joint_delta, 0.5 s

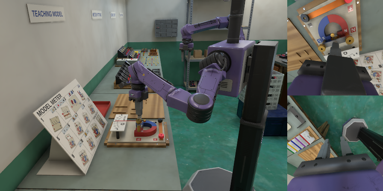R joints 157 51 34 119 -28 -93 -30, 420 -245 244, 0 0 -100, -97 -22 0, 35. L joints 144 116 45 124 -54 -135 -112, 344 460 115, 0 0 -100, -4 100 0, 0. Torso joints 727. Base. Camera -219 1217 558, 54 -77 -35, -82 -57 -2

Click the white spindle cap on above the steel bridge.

R494492504495502502499500 L528526450490449517472500
